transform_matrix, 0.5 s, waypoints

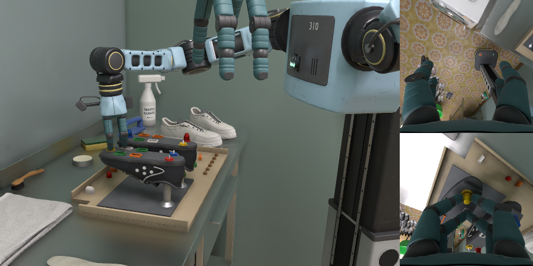R 541 -201 1072, -9 0 -100, 6 -100 0, 10, tips 19 -12 130, 19 14 131, -19 5 127, -19 -5 127. L 431 389 1361, 0 0 -100, 0 -100 0, 112, tips 19 66 131, 19 -66 131, -19 -66 131, -19 66 131. Base. Camera 574 853 1413, -23 -93 -28, -97 23 3
right matrix: 0.995 0.058 -0.085 0.541 0.058 -0.998 -0.002 -0.201 -0.085 -0.003 -0.996 1.072; gripper: 0.010; thumb: 0.019 -0.012 0.130; index: 0.019 0.014 0.131; middle: -0.019 0.005 0.127; ring: -0.019 -0.005 0.127
left matrix: 1.000 0.001 -0.002 0.431 0.001 -1.000 -0.001 0.389 -0.002 0.001 -1.000 1.361; gripper: 0.112; thumb: 0.019 0.066 0.131; index: 0.019 -0.066 0.131; middle: -0.019 -0.066 0.131; ring: -0.019 0.066 0.131
base: 0.000 0.000 0.000

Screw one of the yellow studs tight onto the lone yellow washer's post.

right matrix: 0.950 -0.303 -0.077 0.540 -0.301 -0.953 0.031 -0.194 -0.083 -0.007 -0.997 1.073; gripper: 0.000; thumb: 0.018 0.002 0.124; index: 0.019 -0.009 0.119; middle: -0.019 -0.009 0.119; ring: -0.019 0.009 0.119
left matrix: 1.000 0.001 -0.001 0.430 0.001 -1.000 0.000 0.389 -0.001 0.000 -1.000 1.361
